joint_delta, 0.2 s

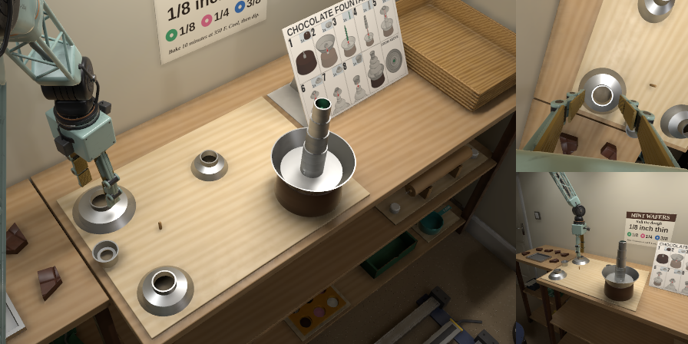R joints -40 46 104 0 31 40, 621 500 93, 0 0 -100, 0 -100 0, 86. Torso joints 224. Base. Camera 153 -297 1187, 52 37 -77, 62 -79 4

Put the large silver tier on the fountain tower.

R501510501502489498500 B500500500
